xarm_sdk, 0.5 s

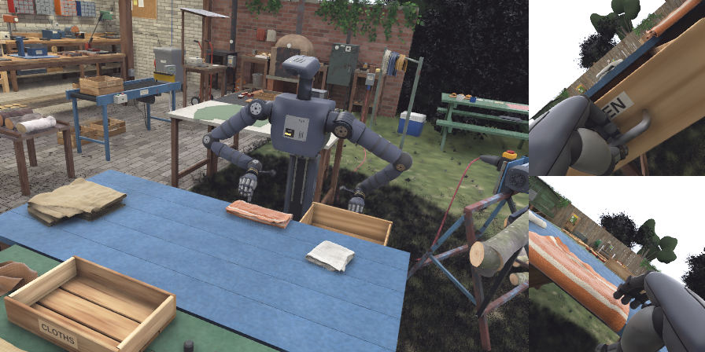R 380 -109 820, 64 17 -75, 72 19 66, 65, tips 15 7 125, 21 87 126, 4 87 125, -12 87 122, -27 87 110. L 107 338 706, 59 1 -81, -81 -1 -59, 0, tips 15 -37 123, 18 -51 124, 5 -50 125, -12 -53 121, -27 -52 108. Base. Camera 1912 585 1621, -86 -35 -38, -41 91 9
right.set_servo_cartesian([380.5, -108.8, 819.8, 138.3, 0.1, 104.8])
right.set_gripper_position(576)
right.move_thumb(14.8, 6.8, 124.7)
right.move_index(21.0, 86.9, 125.8)
right.move_middle(4.1, 86.9, 125.2)
right.move_ring(-12.5, 86.8, 122.0)
right.move_little(-27.4, 86.9, 109.9)
left.set_servo_cartesian([106.9, 338.2, 705.5, -143.6, 0.5, -89.3])
left.set_gripper_position(0)
left.move_thumb(15.2, -37.3, 123.0)
left.move_index(17.8, -51.4, 124.3)
left.move_middle(5.0, -50.3, 124.8)
left.move_ring(-11.9, -53.3, 121.5)
left.move_little(-26.9, -52.3, 108.4)
base.move(0.0, 0.0, 0.0)

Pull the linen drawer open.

right.set_servo_cartesian([379.7, -109.5, 820.2, 138.3, 0.1, 104.8])
right.set_gripper_position(579)
right.move_thumb(14.6, 6.4, 124.7)
right.move_middle(3.9, 87.1, 124.9)
right.move_little(-27.8, 89.0, 108.6)
left.set_servo_cartesian([88.1, 335.7, 708.3, -144.0, -0.1, -88.8])
left.move_thumb(21.2, -71.3, 105.0)
left.move_index(19.7, -35.5, 116.3)
left.move_middle(5.0, -44.1, 120.7)
left.move_ring(-11.0, -43.6, 117.4)
left.move_little(-23.7, -48.3, 106.4)
